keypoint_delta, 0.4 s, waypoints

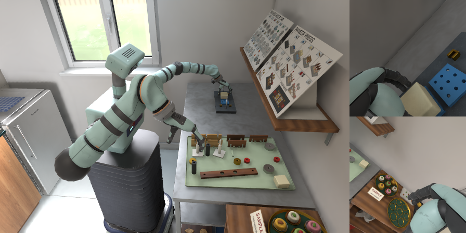R 12 438 488, 0 100 0, 96 0 -29, 81, tips 13 -10 103, 18 89 104, 3 90 105. L 345 810 1456, 0 100 -3, -100 0 9, 64, tips 13 -1 105, 20 -77 106, 6 -77 105. Base. Camera 874, -2 57 82, 100 4 0

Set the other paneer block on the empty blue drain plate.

R499500500501500500501500500 L416389435496500501505500500t500502500i500499500m500499500 B500500500
